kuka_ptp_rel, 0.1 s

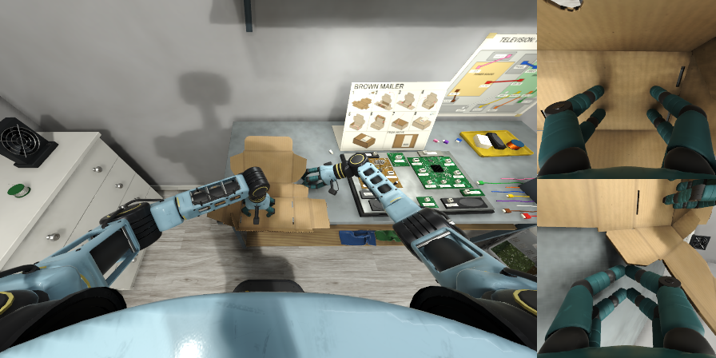R joints 36 26 -38 47 99 -69 -102, 539 -156 28, 9 79 -61, -2 61 79, 0, tips 19 -8 129, 19 5 129, -19 6 130, -19 -6 129. L joints 42 20 -74 90 43 -85 -26, 412 36 18, 5 0 -100, 3 100 0, 59, tips 18 38 131, 19 -37 131, -19 -38 131, -19 38 131. Torso joints 761. Base. Head 0 56. Camera 122 -1 669, 56 0 -83, 0 -100 0

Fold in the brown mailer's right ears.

R: PTP_REL {A1 -0.01, A2 0.01, A3 0.02, A4 0.07, A5 -0.03, A6 -0.01, A7 0.07}
R: GRIP(3.6)
L: GRIP(60.3)
L: SET_index({index_x 0.0, index_y -1.0, index_z 0.3})
